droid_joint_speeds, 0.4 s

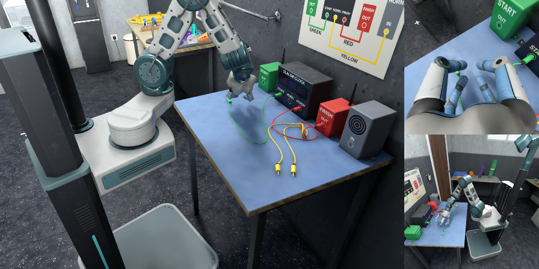R joints -30 75 25 132 -46 16 65, 568 48 73, 50 48 -72, 7 -85 -52, 34, tips 0 -26 158, 27 0 158, 0 27 157, -26 0 157. Torso joints 539. Base. Camera -185 -718 614, 47 66 -58, 80 -60 -4

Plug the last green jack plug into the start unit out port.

[0.19, -0.14, 0.29, -0.17, -0.26, 0.48, -0.71, 0.78, 0.000, 0.000, 0.000, 0.000, 0.000, 0.000, 0.000, 0.000, 0.000, 0.000, 0.000, 0.000, 0.000, 0.000, 0.000, 0.000]
